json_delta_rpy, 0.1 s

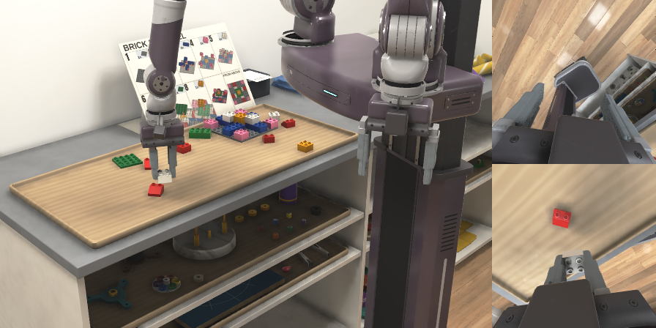R 407 -234 88, 2 0 -100, -98 17 -2, 30. L 188 338 280, 1 1 -100, 71 -71 0, 94. Base. Camera 837 1161 742, -38 -83 -40, -91 42 -1

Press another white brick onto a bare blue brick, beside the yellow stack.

{"right": {"position": {"x": -19.1, "y": -19.8, "z": 0.9}, "rotation": {"roll": 0.3, "pitch": 0.3, "yaw": -2.8}, "grip": 0.22}}
